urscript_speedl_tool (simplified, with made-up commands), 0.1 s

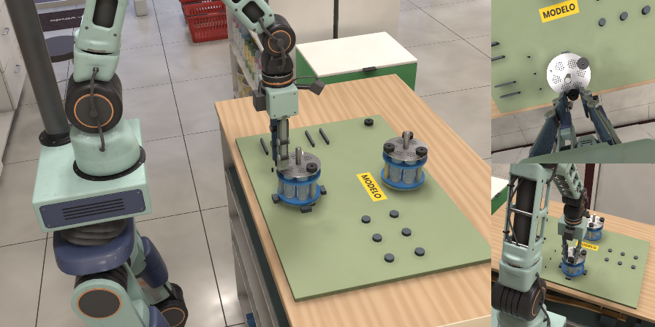R 30 699 1046, 0 100 0, 23 0 -97, 30. Base. Camera 832, -4 56 83, 100 7 0

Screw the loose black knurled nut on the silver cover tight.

speedl(in_tool([0.000, 0.000, 0.000, -0.01, 0.00, -2.09]), a=5)
rq_move(200)
set_base([0.000, 0.000, 0.00])
